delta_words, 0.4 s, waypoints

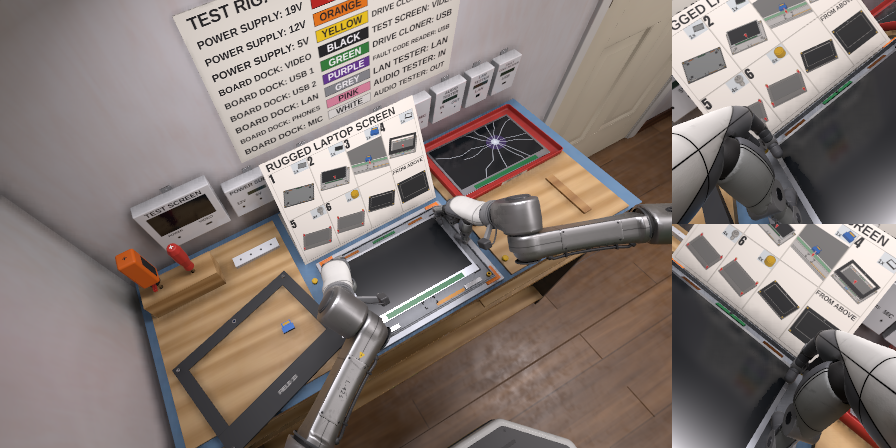R 206 899 521, -14 99 3, -63 -11 77, 24, tips 15 23 122, 17 80 124, 6 47 80, -11 43 72. L -65 897 381, 7 99 14, 28 12 -95, 25, tips 15 -23 122, 17 -81 124, 7 -47 80, -11 -44 71. Base. Camera 1726, -9 85 53, 99 10 0

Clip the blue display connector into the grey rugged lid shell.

R left 2 up 33 away 4 tipaway 1 tipleft 1 open 2t500498501i500501500m500500500r500500500 L left 2 up 32 away 3 tipaway 1 tipleft 1 open 2t500502500i500500500m500500500r500500500 B500500500
